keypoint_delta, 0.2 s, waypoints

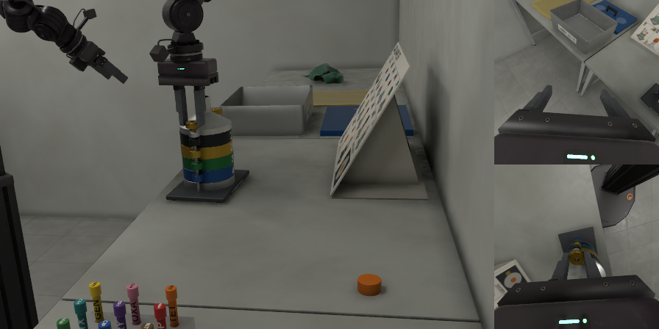R -126 266 1176, 0 100 0, -92 1 40, 28. L -362 226 1567, 59 70 40, 56 0 -83, 95. Base. Camera 438, -2 30 95, 100 5 0

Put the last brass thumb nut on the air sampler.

R500500501479501493521500512 L500500500 B500500500
